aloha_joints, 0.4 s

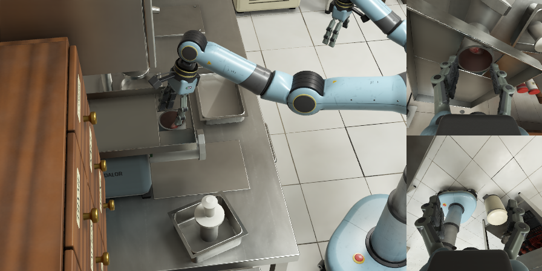R joints 30 0 86 0 -115 0, 516 -241 929, 0 0 -100, 0 -100 0, 104. L joints 71 26 40 -4 -99 -135, 632 573 1126, 11 29 -95, -94 35 0, 57. Torso joints 534. Camera -97 1392 2333, 39 -51 -76, -79 -61 1
[1.231, 0.454, 0.695, -0.068, -1.726, -2.358, 0.55, 0.517, 0.000, 1.507, 0.000, -2.011, 0.000, 1.00, 0.534]

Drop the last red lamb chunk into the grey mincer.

[1.220, 0.456, 0.862, -0.086, -1.833, -2.366, 0.55, 0.517, -0.001, 1.508, -0.001, -2.012, 0.000, 1.00, 0.534]
